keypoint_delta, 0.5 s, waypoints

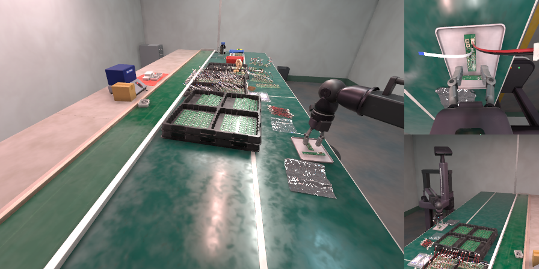R 409 391 595, -1 100 0, 99 1 -13, 33. Camera 420, 1 52 85, 100 -2 0

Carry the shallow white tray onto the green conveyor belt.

R497497497512500499490500502
